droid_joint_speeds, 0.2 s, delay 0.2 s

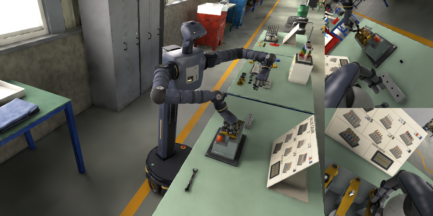R joints 94 46 -96 107 64 -61 51, 575 -144 1028, 0 0 -100, 95 31 0, 5, tips 15 37 124, 24 55 125, 6 59 125, -9 40 59, -21 39 54. L joints 82 85 -72 104 124 -81 -59, 420 371 1088, 0 0 -100, -21 98 0, 23, tips 15 -27 124, 24 -66 125, 6 -66 125, -9 -40 66, -21 -39 59. Torso joints 727. Base. Camera 1140 -1125 1823, -65 55 -53, 63 77 3

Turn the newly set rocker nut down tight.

[-0.04, -0.36, 0.06, -0.09, -0.18, -0.91, 1.28, 1.00, 0.000, 0.000, 0.000, 0.001, -0.005, -0.003, 0.000, 0.000, 0.000, -0.002, 0.004, -0.005, 0.000, 0.000, 0.000, 0.00, -0.01, 0.00, -0.01, 0.00, -0.01, 0.01, 0.76, 0.000, 0.000, 0.000, 0.000, 0.000, 0.000, 0.000, 0.000, 0.000, 0.000, 0.000, 0.000, 0.000, 0.000, 0.000, -0.003, 0.000, 0.000, 0.00]
